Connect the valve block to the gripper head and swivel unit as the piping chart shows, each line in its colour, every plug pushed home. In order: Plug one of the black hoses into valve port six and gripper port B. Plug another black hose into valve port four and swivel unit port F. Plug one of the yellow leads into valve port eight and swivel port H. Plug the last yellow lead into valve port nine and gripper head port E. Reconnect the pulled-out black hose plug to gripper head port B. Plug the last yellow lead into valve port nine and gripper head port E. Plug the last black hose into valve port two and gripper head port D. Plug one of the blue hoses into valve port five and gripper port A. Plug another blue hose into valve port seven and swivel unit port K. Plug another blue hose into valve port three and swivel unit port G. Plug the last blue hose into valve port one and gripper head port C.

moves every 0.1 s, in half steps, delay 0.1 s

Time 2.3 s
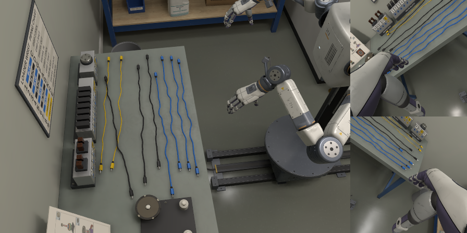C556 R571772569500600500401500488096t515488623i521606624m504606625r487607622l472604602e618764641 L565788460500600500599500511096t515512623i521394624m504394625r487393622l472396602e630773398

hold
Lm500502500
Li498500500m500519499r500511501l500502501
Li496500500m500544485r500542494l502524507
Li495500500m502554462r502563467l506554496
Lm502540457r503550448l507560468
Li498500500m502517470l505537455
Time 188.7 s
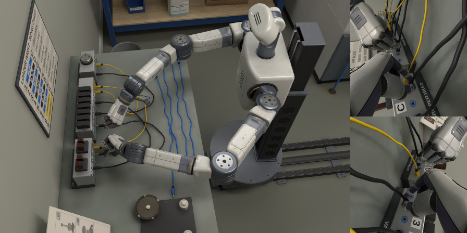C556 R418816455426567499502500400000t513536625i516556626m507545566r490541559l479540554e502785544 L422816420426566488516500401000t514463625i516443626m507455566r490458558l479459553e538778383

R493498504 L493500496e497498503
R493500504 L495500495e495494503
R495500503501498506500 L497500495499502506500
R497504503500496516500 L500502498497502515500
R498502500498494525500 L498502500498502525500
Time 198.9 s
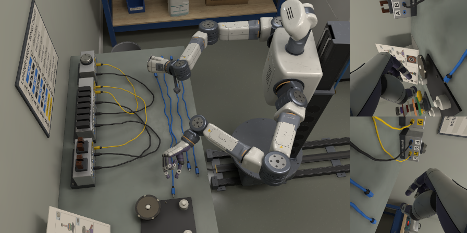C556 R469805536486554583401491489009t515530624i515564626m507544574r490540566l479539559e536788573 L492805389499554416600509504008t515470624i515436625m506457574r490460566l479461560e583772380

hold
hold
R500518500500496500500t500499500 L500518498t500501500i500499500
R504538499500490500500 L500538498500502500500
R504564499500482500500 L499564496
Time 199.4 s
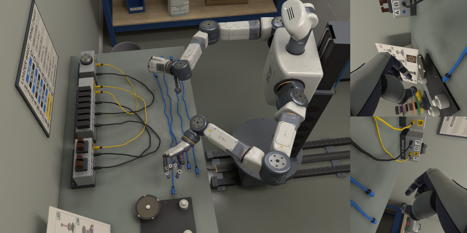C556 R470807536484554582401491487009t515530624i515564626m507544574r490540566l479539559e536789573 L493806389499554416599509505009t515470624i515436625m506457574r490460566l479461560e582772380

R504578499500478500500 L499580494500504500500
R504584501500480498500 L499584494
R502574501500488498500 L499574496
R500558500500494500500e506524509 L500556498
R500542498 L500540500
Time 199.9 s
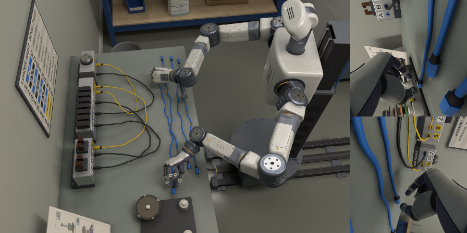C556 R470825536472554579404491472010t515529624i515564626m507544574r490540566l479539559e539800581 L492825388498554416600509503009t515471624i515436625m506457574r490460566l479461560e581777380

R500524500 L500526500
R502516500 L500516500e498498500
Lt502500501e500494500
Rt503499501 L500508498t504501501
Rt505498501 Lt505501501
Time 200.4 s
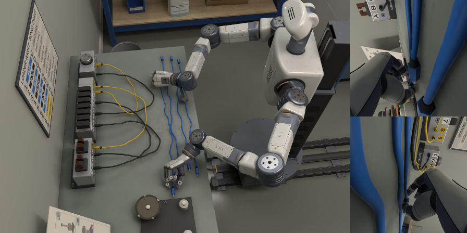C556 R471830536471554579405491472008t511531623i515564625m507544574r490540566l479539559e539802581 L492829388497554416600509503008t511470624i515436625m506457574r490460566l479461560e580778381

Lt506501501
Rt505503501i501495500 Lt505496501i500505500
Rt504503501 Lt504496500
Rt504504501i501494500 Lt504495500i501505500
Rt504506500i501493500 Lt504494500i501506500
Rt503507500i501492500 Li501506500
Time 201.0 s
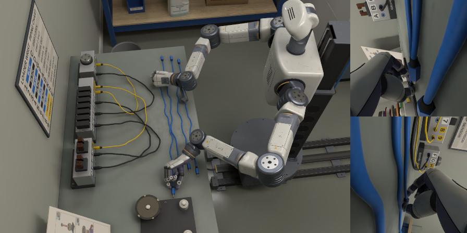C556 R471830536471554579405491472005t512533625i515561626m507544574r490540566l479539559e539802581 L493829388497554416600510503004t512467624i515439626m506457574r490460566l479461560e580778381

Rt503507500i501491499 Lt503494500i501507500
Rt503506500 L500508498501500498500t503497499i501505498
Rt503505498i501490497 Lt504493498i502509497m500500499r500500499l500500499
Rt503509497i502486496m500500498r500500498l500500499 Lt503493497i502510496m500500497r500500497l501500497
Rt504511496i503485495m500500497r500500497l501500497 Lt503493498i502511497
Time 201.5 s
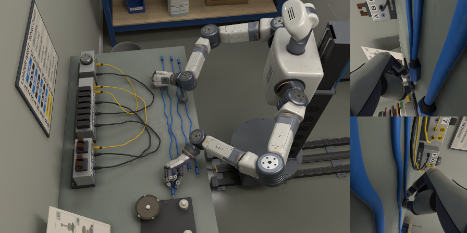C556 R471829536471554579405490472000t512537625i516558627m507544574r490540566l479539559e539802581 L492829388497554416600510503000t513463624i516441626m506456573r490460566l478461559e580778381

R499508502t504512496i503483494m500500497r500500497 Lt503493498i502512496m500500497r500500497l501500497
Rt503513496i503482494m500500497r500500497l501501497 Lt502492498i502512496m500500497r500500497l500500497
Rm500500497r500500497 Lt502491497i502514495m500500497r500500497
Rm500500497r500500497l500500498 Lt502490497m500500497r500500497l500499498
Rm500500497r500500497l500500498
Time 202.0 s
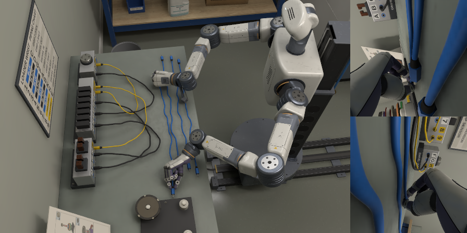C556 R471829536471554579405490472000t513538624i516557627m507544569r490540561l479540555e539802581 L492829388497554416599510503000t513462624i516442626m506456568r490460561l479461555e580778381

L501508498m500500497r500499497l501499498
R499506502m500500497r500501497l500501498 L501506498
R499502502 L501502498m500500497l500499498
R500496502 L501496498
R500488502m500501498r499501499l500501499 L501488498m500499498r500499499
R502476501t503512496i503485495 L500476500500502500500t502492498i502512496l500499499
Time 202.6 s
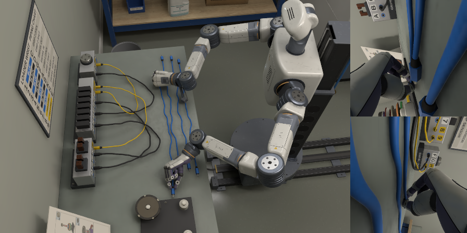C556 R471829536471554579405491472000t513538625i516556627m507544564r491541557l479541552e539802581 L492829388497554416600509503000t513462624i516443626m506456564r490459557l479459552e580778380

R504468499500498500500t503509498i502489497r499502499 L502468501500504500500t501495499i501508498r499499499
R508462498500494500500t502508498i501490497m500500501r500501501l500500501 L505462503500508500500t501496499i501507498m500500501r499499500l500500501
R514460499500490500500m500500503 L507460504500512500500t500494498i501506498m500501502r500499502
R524460498500484500500i501490497r500500502l501499502 L512460507500520500500m500501503r500500502l501501502
R530464497500480500500e502476536 L517464510500526500500
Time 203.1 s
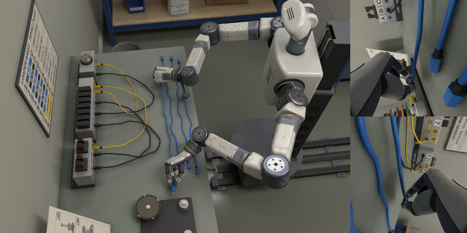C556 R472821535468554578406491468000t514535626i516554626m507545564r490542557l478541552e539799583 L493821388493554416600509497000t513464625i516444626m506455564r490458557l478459552e585777379

R534468494500478500500e505480538 L519466512500530500500
R534472494500478500500t502512497i502490497m500499501 L519472510500530500500
R526480496500482500500t502511497i502491497 L514480507500524500500i501507498r500500501l500500501
R516486498500488500500r500499500 L509486504500516500500
L505494503500508500500
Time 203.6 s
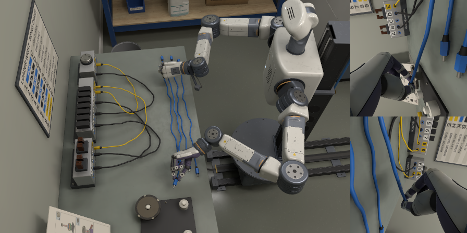C556 R479813534454554571413491451000t514534626i517553626m507544567r490542559l479541554e540795592 L497813391473554420596509474000t513463624i516443626m506456566r490458559l479459553e599780374

R502498500 Lm500500501
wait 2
L500500500
hold
B502500500
B512502500
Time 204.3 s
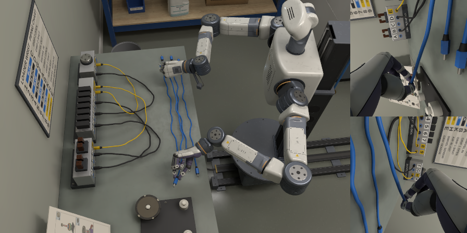C556 R480812534453554570414491449000t514534626i517552626m507544567r490541559l479541554e540795593 L497812391471554421595509470000t513463624i516443626m506456567r490458560l478459554e601781374

B527505500
B542508500
R492506500501500498500 B552509500
B555509500
B551509500
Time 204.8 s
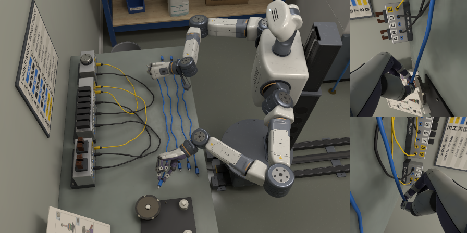C556 R462813532453554570414492449000t514534626i517552626m507544567r490541559l479541554e525795591 L479813389471554421595509470000t513463624i516443626m506456567r490458560l478459554e586781372

B539507500
R504498499 B523504500
hold
hold
hold
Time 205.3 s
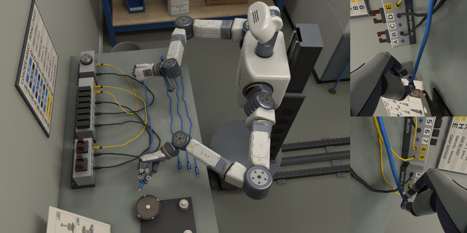C556 R447813530454554570414492449000t514534626i517552626m507544567r490541559l479541554e507795589 L464813387471554421595508471000t513463624i516443626m506456567r490458560l478459554e568781370

hold
hold
hold
hold
hold
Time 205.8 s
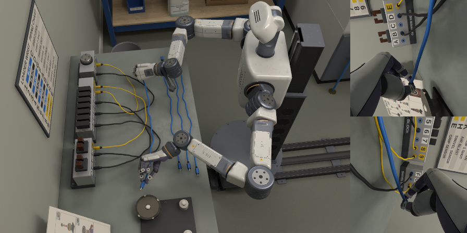C556 R448813530453554570414492449000t514534626i517552626m507544567r490541559l479541554e508795589 L465812387471554421595509470000t513463624i516443626m506456567r490458560l478459554e569781370

hold
R501498496500494498500 L500498498500506498500
R503496493501488498500 L503494495500512498500
R505490488503478495500 L506490490499522496500
R506488480503470493500 L504488489498530492500
